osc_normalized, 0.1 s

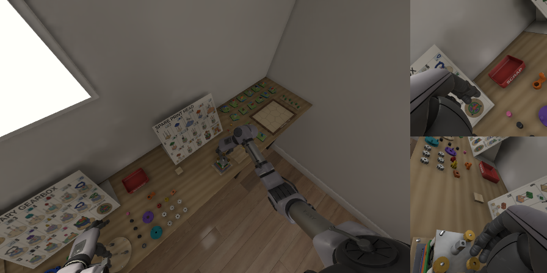R 501 -311 108, 0 -1 -100, 35 94 -1, 17, tips 15 31 124, 22 64 125, 5 63 125, -12 43 55, -28 40 51. L 369 319 220, 0 0 -100, -100 0 0, 96, tips 15 12 123, 26 -105 124, 5 -106 125, -16 -106 122, -40 -102 103. Base. Head -28 58. Camera 221 -32 910, 47 -25 -85, -47 -88 0

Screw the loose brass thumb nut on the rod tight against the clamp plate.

[0.000, -0.003, -0.005, 0.005, -0.003, 0.177, 0.59, 0.000, 0.000, 0.000, 0.000, 0.000, 0.000, 0.000, 0.009, 0.000, 0.000, -0.010, 0.019, 0.002, -0.007, 0.016, 0.000, 0.000, 0.000, 0.000, 0.000, 0.000, -1.00, 0.000, 0.000, 0.000, 0.000, 0.000, 0.000, 0.000, 0.000, 0.000, 0.000, 0.000, 0.000, 0.000, 0.000, 0.000, 0.000, 0.000, 0.000, 0.000, 0.000]
